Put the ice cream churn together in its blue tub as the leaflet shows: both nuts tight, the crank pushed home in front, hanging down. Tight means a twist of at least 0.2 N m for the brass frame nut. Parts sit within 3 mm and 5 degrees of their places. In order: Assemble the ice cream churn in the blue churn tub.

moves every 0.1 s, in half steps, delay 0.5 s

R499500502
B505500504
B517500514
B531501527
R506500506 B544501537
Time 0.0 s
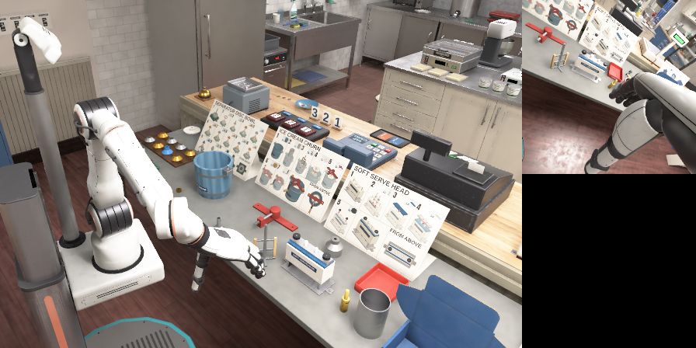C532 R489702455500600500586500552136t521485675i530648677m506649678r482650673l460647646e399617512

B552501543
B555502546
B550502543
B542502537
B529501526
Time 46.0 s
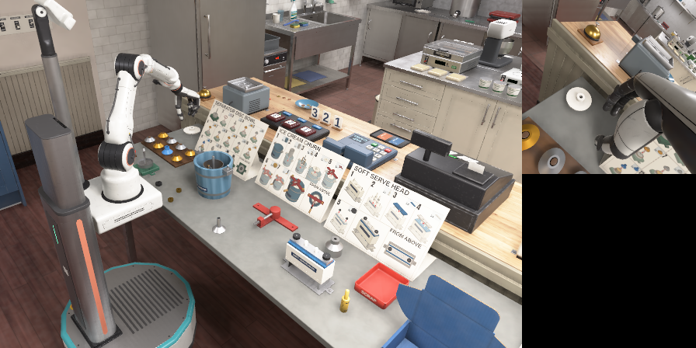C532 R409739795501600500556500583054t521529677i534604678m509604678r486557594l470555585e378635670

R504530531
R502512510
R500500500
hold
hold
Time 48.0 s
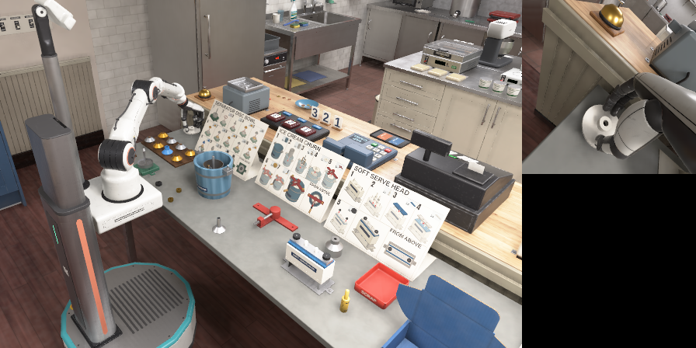C532 R409770823500600500559500581054t521529677i534604678m509604678r486557594l470555585e381670696

Rt501511500i500487500m500488500
Rt501503499i500498499m500499499r500500499l500500499
Rt502510497i499495498m500496498r500501496l500501497
Rt502516495i499492497m500494497r500500496l501501496
Rt502517496i499491498m500492498r500500496l501501496
Ri499491498r500500496l501501496
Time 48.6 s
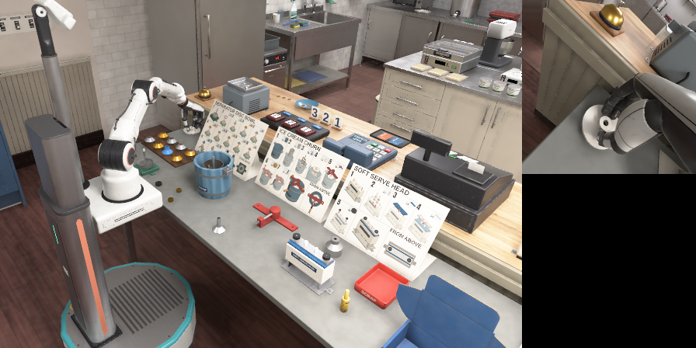C532 R409770823500600500559500581028t520541677i534591678m509591678r486557594l470555585e381670696

Rr500500496
Rr500501496l500501497
Rm499494498r499501496l500501497
hold
R500488497r499501496l500501497
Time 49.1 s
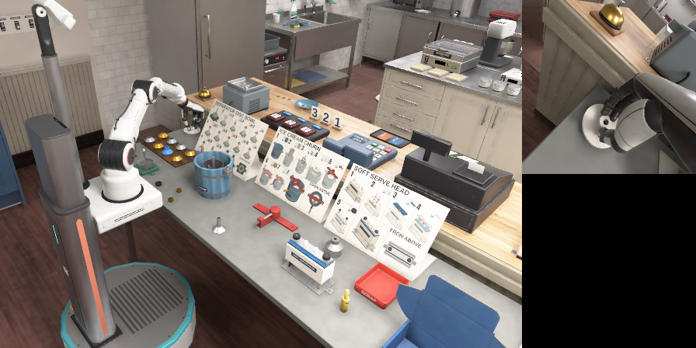C532 R409770823500600500559500581022t521545676i534589678m509588677r486557588l470557579e381670696

R500468497
R501434499r500501497l500501497
R501402499r500502498
R501384493
R504380484
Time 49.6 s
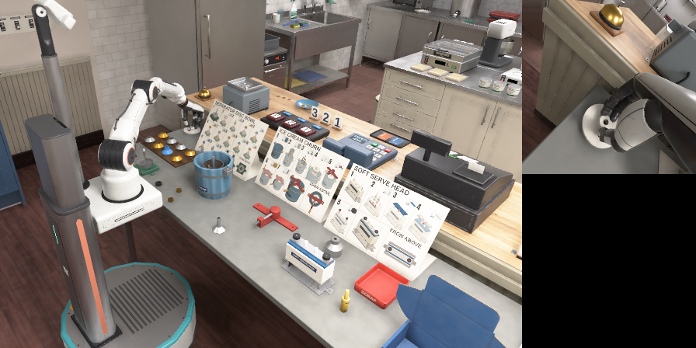C532 R409770822500600500559500581022t521545676i534589678m508588677r486558583l469558575e381669696

R511384464500498500500
R519396438500496500500
R525414417499494501500
R530432405497494500500
R534446395497494500500
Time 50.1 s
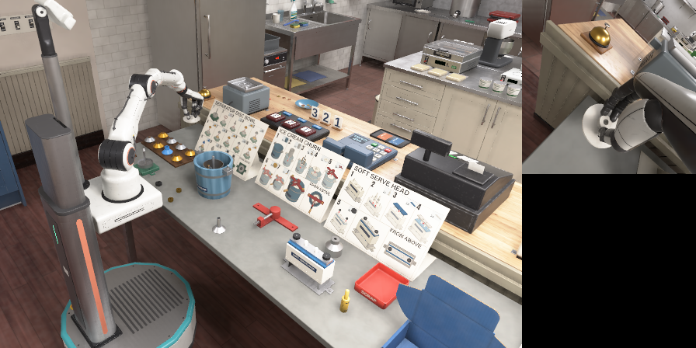C532 R409745821500600500559500581022t521546676i534589678m508588677r486560580l469559572e380659691

R533456390499494501500
R536462387499492501500
R538468385496492502500
R536474384496494502500
R536480384496494502500
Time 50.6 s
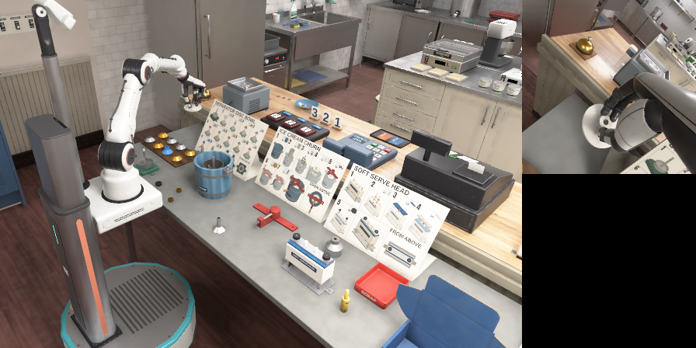C532 R416724800501600501555499584022t521546676i534589678m508588677r486560580l469559572e381636670

R536482384497494500500
R536486384497494500500
R536488384496494502500
R537490382496494502500
R536492384497492500500
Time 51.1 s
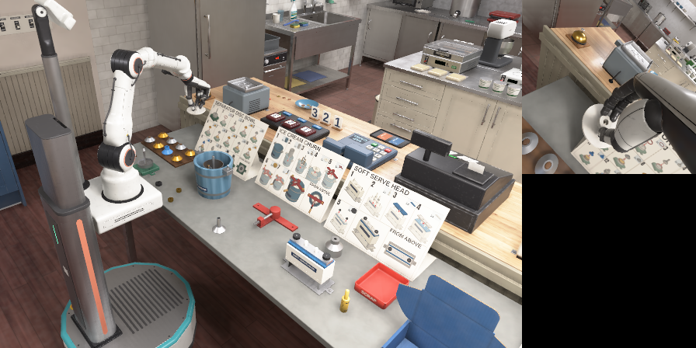C532 R426716769500600501549499587022t521546676i534589678m508588677r486560580l469559572e380622644

R537494382497492500500
R536494384499494501500t501514496i498490497r500501499
R536498384497494503500
R537500382496492502500
R539502384497492500500
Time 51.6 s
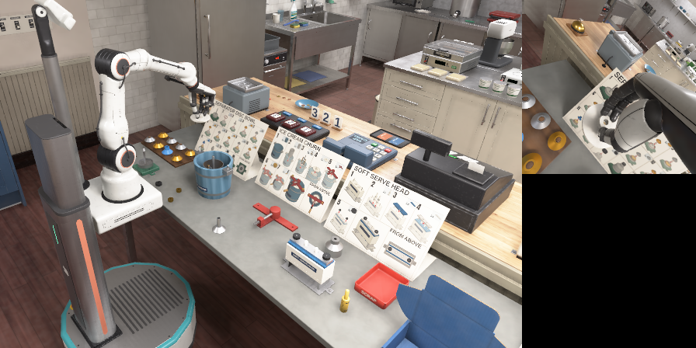C532 R437713734501600502542498591022t521546676i534589678m508588677r486560580l469559572e373617622

R539502381497492500500
R536504384496492502500
R538508385496492502500
R539514384496492502500
R534518395496492502500
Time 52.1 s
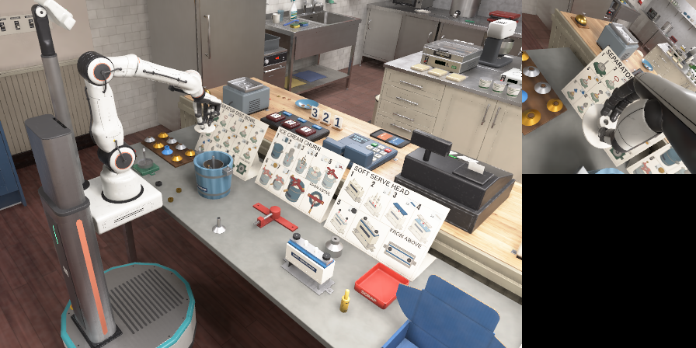C532 R447713703501600503536497593022t521545676i534589678m508588677r486561579l469559572e362617610

R528520417496494502500
R517518445494496500500
R509514476
R501508493
hold
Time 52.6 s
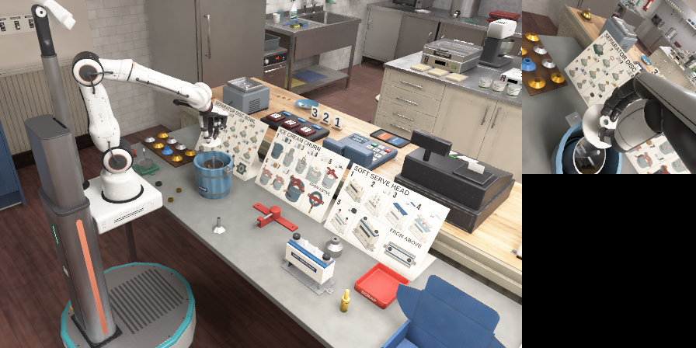C532 R456716673501600503529497596022t521545676i534589678m508588677r486561579l469559572e358617612

R500500500
hold
hold
hold
hold
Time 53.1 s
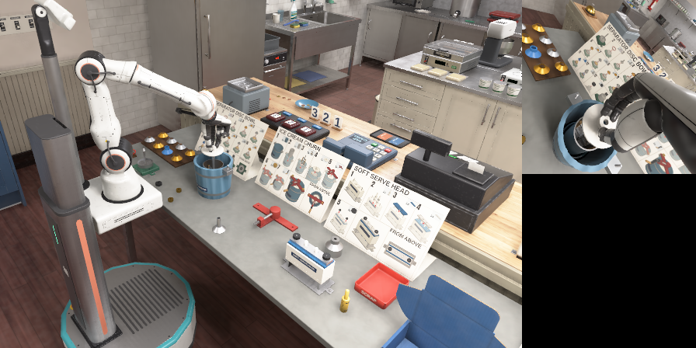C532 R458719668500600501528499596022t521545676i534589678m508588677r486561579l469559572e360617614

R500500500
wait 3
R499504499
R500512497
R501518499503500500500
R501522499t500514496
R500524497
R499524499
